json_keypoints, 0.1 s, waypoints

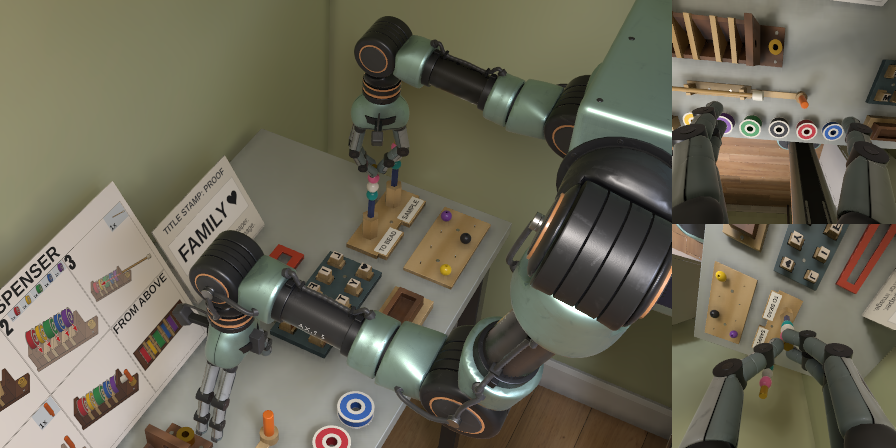R 507 -311 973, 0 0 -100, 91 41 0, 0, tips 0 -9 146, 12 6 146, -12 9 147. L 487 175 971, 0 0 -100, 0 -100 0, 126, tips 0 75 145, 12 -74 147, -12 -74 147. Base. Camera 15 868 2127, 30 -63 -71, -89 -45 2
{"right": {"points": [507.5, -311.2, 1092.6, 498.1, -314.8, 972.6, 516.4, -306.7, 972.6], "thumb": [0.0, -8.5, 145.7], "index": [11.5, 6.0, 145.9], "middle": [-11.5, 9.3, 146.8]}, "left": {"points": [487.1, 174.6, 1090.6, 486.9, 101.7, 970.6, 486.9, 247.8, 970.7], "thumb": [0.0, 75.1, 145.4], "index": [11.5, -74.1, 146.5], "middle": [-11.5, -74.1, 146.5]}, "base": [0.0, 0.0, 0.000]}

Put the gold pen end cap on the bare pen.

{"right": {"points": [506.4, -307.9, 1092.6, 496.3, -305.4, 972.6, 515.5, -311.0, 972.5], "thumb": [0.0, -3.4, 143.6], "index": [11.5, 3.0, 144.6], "middle": [-11.5, 4.0, 144.9]}, "left": {"points": [487.1, 175.1, 1090.6, 487.0, 102.1, 970.5, 487.0, 248.2, 970.6]}, "base": [0.4, 0.2, 0.000]}
